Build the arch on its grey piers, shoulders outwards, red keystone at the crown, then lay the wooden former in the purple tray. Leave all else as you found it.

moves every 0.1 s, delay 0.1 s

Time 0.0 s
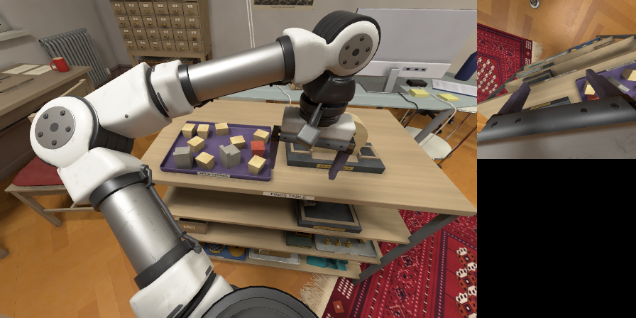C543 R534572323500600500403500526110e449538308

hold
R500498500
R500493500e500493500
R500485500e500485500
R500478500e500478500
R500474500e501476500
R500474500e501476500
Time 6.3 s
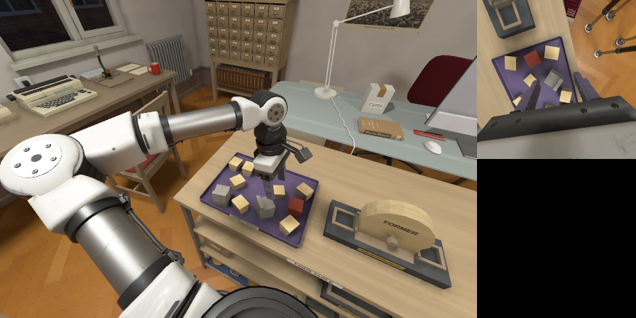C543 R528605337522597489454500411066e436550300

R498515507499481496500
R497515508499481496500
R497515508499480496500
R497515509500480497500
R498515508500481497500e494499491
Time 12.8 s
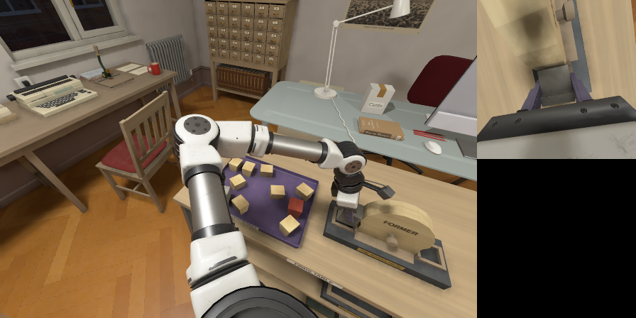C543 R590632335538592492453511412050e480561334

R499504498499499500500
R499502497498500500500
R499502498496500501500
R500503501494500503500
R500505501494500503500
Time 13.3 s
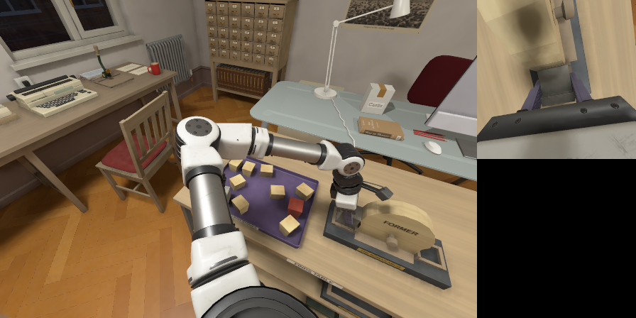C543 R590634334537592489453508412050e480562334

R500506501495500503513
R500504501497500502500
hold
hold
hold
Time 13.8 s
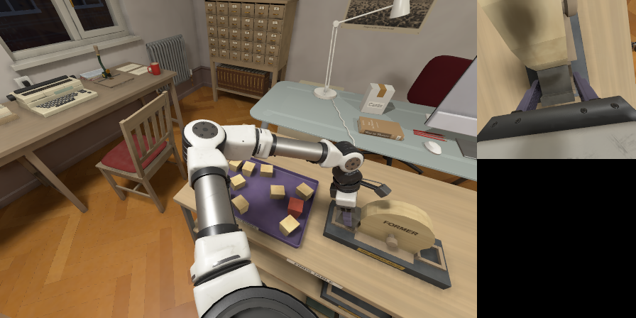C543 R590636335533593483453501412063e483565336

R500500500
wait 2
R499491501
R497481502
R494466503501502501500
R489457504501506502500
R480454506502511504500
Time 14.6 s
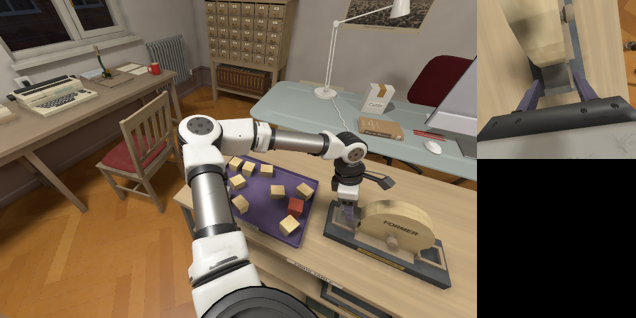C543 R588624336532593483450501413063e481559334

R471459508503515505494
R462469511505518506500
R455478513505519506500
R450486514505518506500
R449491514506518506500
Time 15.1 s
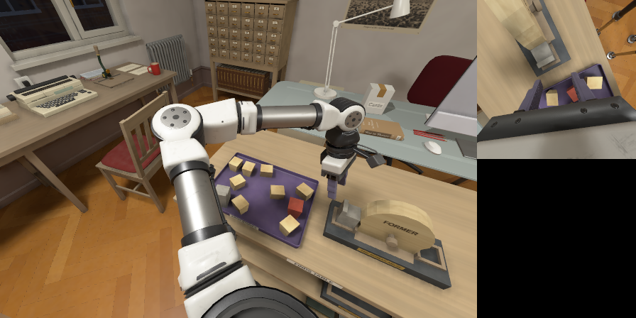C543 R568609341518597483427501432057e471552329

R448496513507518506500e473493484
R448500513507518505500e471495482
R448503513506518505500
R448506513506519504500
R449508512507519504500
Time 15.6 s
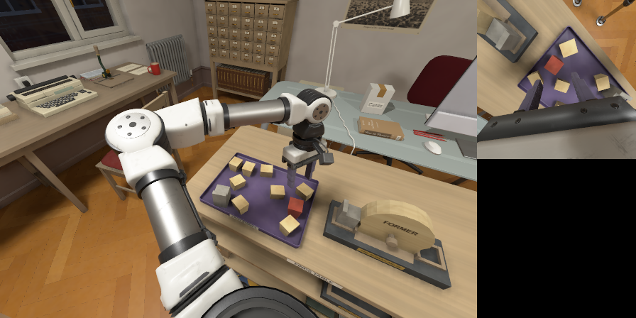C543 R542609348505599491409501458057e455552320

R449510512508518503500
R450511512508518503500
R450513512507518502500
R451514511507518501500
R451515510508518501500
